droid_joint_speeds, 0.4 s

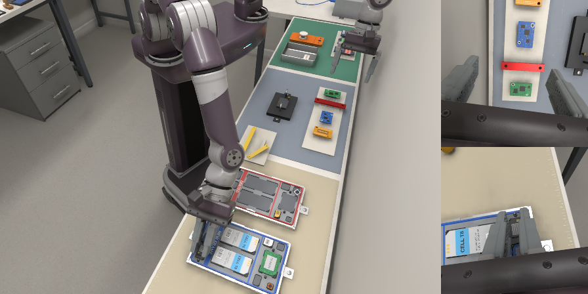R joints 19 35 57 58 85 -30 134, 518 -462 896, 29 -63 -72, -91 -41 -1, 17. L joints 13 32 2 112 26 35 73, 456 219 1013, 9 -24 -97, -95 -31 -2, 94. Torso joints 764. Camera 756 -625 1550, -49 46 -74, 69 73 0

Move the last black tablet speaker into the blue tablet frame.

[0.01, 0.06, 0.01, -0.05, -0.02, 0.00, 0.02, 0.86, 0.00, 0.00, 0.00, 0.00, 0.00, 0.00, 0.00, 0.00, 0.000]
